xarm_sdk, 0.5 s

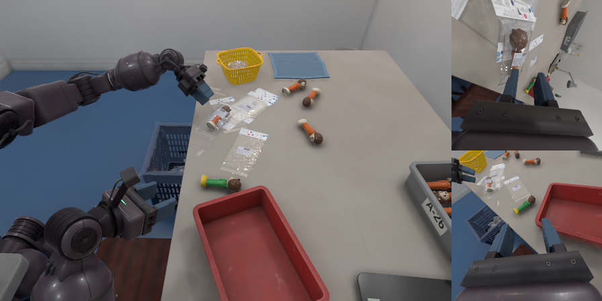R 699 72 167, 60 69 -41, 75 -66 0, 52. L 753 557 88, 69 -46 -57, 47 -31 82, 30. Camera 856 -270 655, -3 71 -71, 100 3 -2
right.set_servo_cartesian([698.8, 71.9, 166.5, 179.6, -65.8, 49.1])
right.set_gripper_position(473)
left.set_servo_cartesian([753.1, 557.4, 88.5, 124.5, 0.2, 56.6])
left.set_gripper_position(271)

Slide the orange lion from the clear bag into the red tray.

right.set_servo_cartesian([698.8, 71.9, 166.6, 179.6, -65.8, 49.1])
left.set_servo_cartesian([750.2, 555.6, 75.0, 124.5, 0.2, 56.6])
